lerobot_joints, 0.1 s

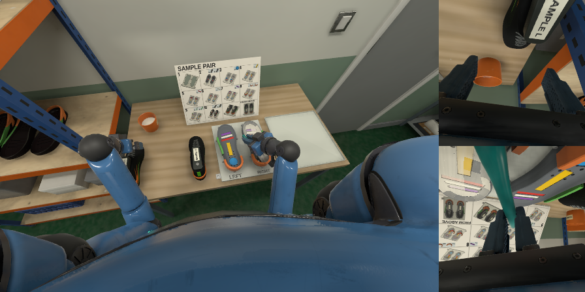R joints 16 -15 140 30 -84 -43, 446 -204 105, 69 32 -64, -52 84 -13, 15. L joints 13 5 139 0 -112 -14, 472 308 144, 51 12 -85, -3 99 13, 94. Torso joints 643. Base. Head -10 60. Camera 95 -12 702, 49 -9 -87, -18 -98 0
{"right_j1.pos": 16.1, "right_j2.pos": -15.5, "right_j3.pos": 140.5, "right_j4.pos": 30.3, "right_j5.pos": -84.1, "right_j6.pos": -42.9, "right_grip.pos": 16, "left_j1.pos": 13.3, "left_j2.pos": 5.2, "left_j3.pos": 138.8, "left_j4.pos": -0.1, "left_j5.pos": -112.3, "left_j6.pos": -13.8, "left_grip.pos": 100, "t1.pos": 643.1, "forward.pos": 0.0, "left.pos": 0.0, "turn_left.pos": 0.0, "pan.pos": -10.2, "tilt.pos": 60.1}

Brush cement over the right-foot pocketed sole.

{"right_j1.pos": 16.0, "right_j2.pos": -15.5, "right_j3.pos": 140.5, "right_j4.pos": 30.2, "right_j5.pos": -84.1, "right_j6.pos": -42.7, "right_grip.pos": 0, "left_j1.pos": 13.3, "left_j2.pos": 5.2, "left_j3.pos": 138.8, "left_j4.pos": -0.1, "left_j5.pos": -112.3, "left_j6.pos": -13.8, "left_grip.pos": 100, "t1.pos": 643.2, "forward.pos": 0.0, "left.pos": 0.0, "turn_left.pos": 0.0, "pan.pos": -10.3, "tilt.pos": 60.0}
